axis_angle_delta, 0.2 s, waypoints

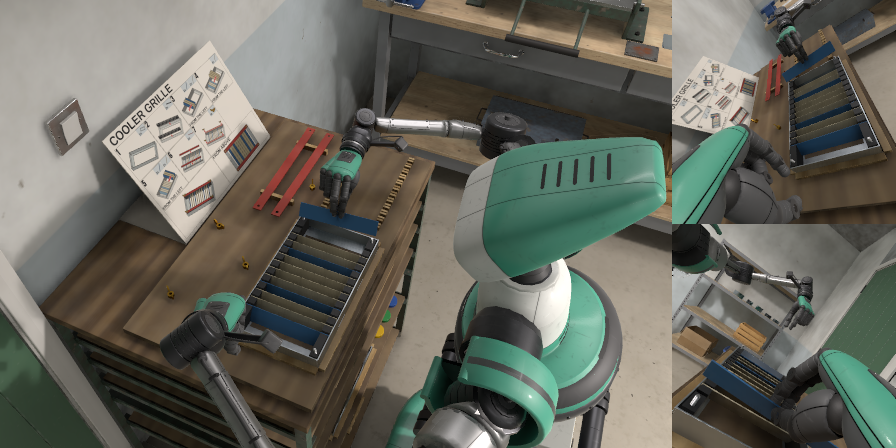R 464 -157 108, -7 63 -78, 0 78 63, 0, tips 15 42 124, 23 54 125, 7 53 125, -10 42 56, -22 42 51. L 471 257 201, 0 -6 -100, -33 94 -6, 12, tips 15 -28 124, 15 -66 126, 7 -44 74, -10 -40 66, -21 -39 60. Base. Camera 121 662 1080, 26 -61 -75, -91 -40 1

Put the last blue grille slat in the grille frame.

right position: 0.0 0.9 -1.4; rotation: 1.00 -0.06 -0.01 1.1; thumb: 0.2 1.7 -0.7; index: -0.1 -0.7 -0.3; middle: -0.1 -0.9 -0.4; ring: 0.0 0.0 0.0; little: 0.1 -0.1 0.1
left position: 0.0 0.0 0.0; gripper: 1.2; thumb: 0.0 0.0 0.0; index: 0.0 0.0 0.0; middle: 0.0 0.0 0.0; ring: 0.0 0.0 0.0; little: 0.0 0.0 0.0
base: 0.0 0.0 0.0
